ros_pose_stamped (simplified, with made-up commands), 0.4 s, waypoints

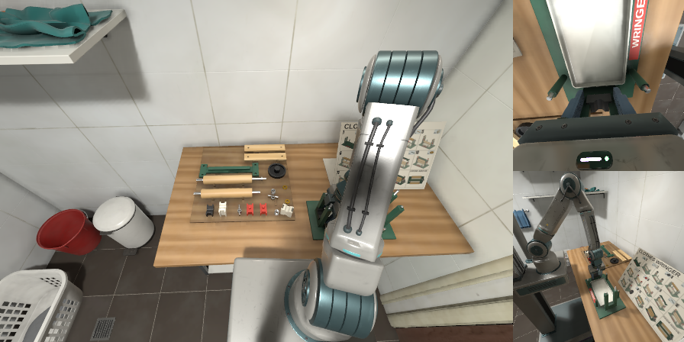R 371 -113 841, 0 18 -98, -100 -3 0, 55. Base. Camera -1 152 1566, 62 1 -78, 2 -100 0
pose: {position: {x: 0.3708, y: -0.1126, z: 0.8407}, orientation: {x: -0.715, y: 0.693, z: 0.062, w: 0.064}}
gripper: {position: 0.0548}
base: {forward: 0.0000, left: 0.0000, turn_left: 0.000}

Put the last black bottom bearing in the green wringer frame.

pose: {position: {x: 0.3709, y: -0.1148, z: 0.8584}, orientation: {x: -0.716, y: 0.693, z: 0.061, w: 0.063}}
